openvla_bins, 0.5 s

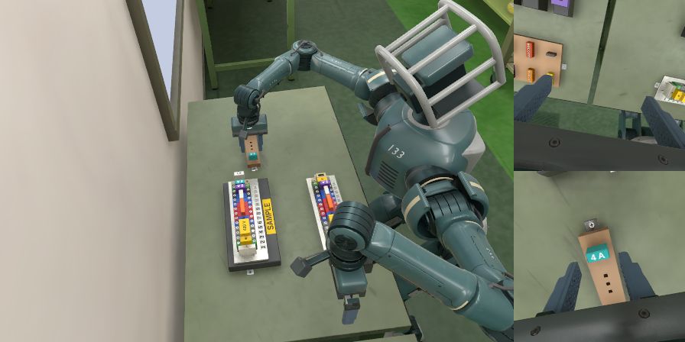R -17 -78 1390, 6 68 73, -100 9 0, 47. L 160 225 802, 7 67 74, -8 -73 68, 110. Base. Camera 1028, -7 -68 -73

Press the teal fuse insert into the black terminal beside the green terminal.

129 134 133 128 124 124 109 128 128 128 128 128 128 255 128 128 128
